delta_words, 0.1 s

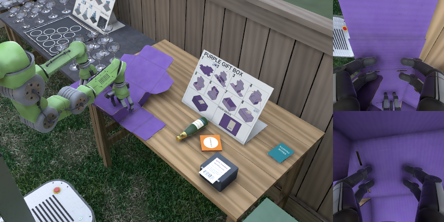R -232 1237 1330, 1 100 1, -68 0 73, 69, tips 19 -43 145, 18 42 145, -18 43 145, -18 -43 145. L -396 1229 1467, 21 98 -7, 67 -9 74, 46, tips 18 31 131, 18 -31 131, -18 -32 131, -18 31 131. Base. Camera 2033, 0 69 72, 100 0 0

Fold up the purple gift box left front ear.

R left 3 down 17 near 3 tipnear 1 open 14t500500500i500514501m500500500r500499501 L right 20 up 8 near 21 tipaway 3 ccw 1 tipright 1 open 1t500501501i500500500m500502500r500500500 B500500500
